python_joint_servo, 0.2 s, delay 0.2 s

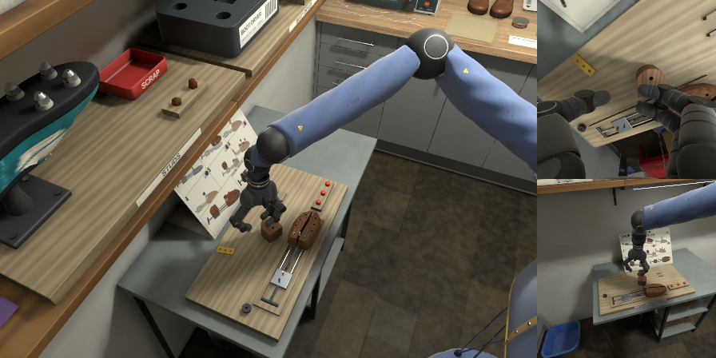R joints 120 10 -128 80 -57 35 -73, 897 6 113, 1 9 -100, -58 -81 -8, 38, tips 0 -35 160, 15 26 160, -15 26 160. Torso joints 552. Base. Camera 536 659 1150, 29 -60 -74, -91 -41 -3
arm.servo_j([2.089, 0.180, -2.230, 1.396, -1.002, 0.612, -1.280])
arm.gripper.move(0.038)
arm.move_thumb(0.000, -0.035, 0.160)
arm.move_index(0.015, 0.026, 0.160)
arm.move_middle(-0.015, 0.026, 0.160)
torso.move(0.552)
base.move(0.000, 0.000, 0.000)

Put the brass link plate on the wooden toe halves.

arm.servo_j([2.059, 0.112, -2.234, 1.292, -1.041, 0.634, -1.551])
arm.gripper.move(0.033)
arm.move_thumb(0.000, -0.033, 0.161)
arm.move_index(0.015, 0.025, 0.160)
arm.move_middle(-0.015, 0.024, 0.160)
